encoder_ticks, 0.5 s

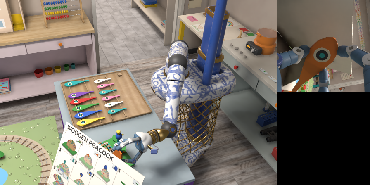R joints -60 66 -1 63 62 -59 2, 608 562 192, 98 19 1, 13 -70 71, 49, tips 0 -35 147, 28 17 146, -26 14 146. Torso joints 481. Base. Camera 835 1339 1140, -29 -73 -62, -94 35 2
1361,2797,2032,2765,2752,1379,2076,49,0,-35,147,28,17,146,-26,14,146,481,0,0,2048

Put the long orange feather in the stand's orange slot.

1363,2796,2031,2772,2748,1382,2078,34,0,-29,145,25,11,145,-25,11,145,481,0,0,2048
